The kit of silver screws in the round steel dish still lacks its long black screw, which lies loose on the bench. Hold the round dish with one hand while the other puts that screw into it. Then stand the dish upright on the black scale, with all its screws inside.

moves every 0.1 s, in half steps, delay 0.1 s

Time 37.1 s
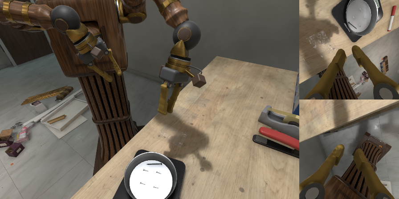C537 R464566382542590513414544473025e367500386 L506578345472591469439458433015e487478413

hold
hold
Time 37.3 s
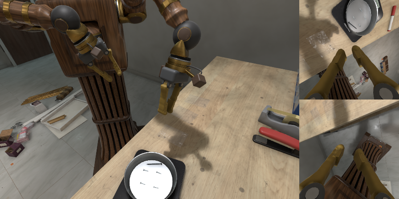C537 R464566382542590513414544473025e367500386 L506578345472591469439458433015e487478413

hold
hold
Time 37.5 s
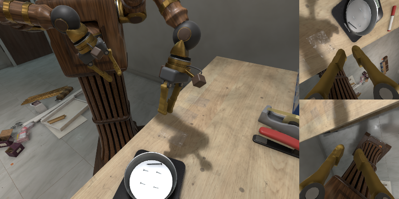C537 R464566382542590513414544473025e367500386 L506578345472591469439458433015e487478413

hold
hold
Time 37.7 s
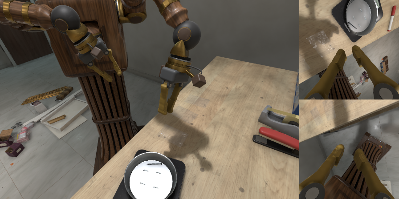C537 R464566382542590513414544473025e367500386 L506578345472591469439458433015e487478413

done
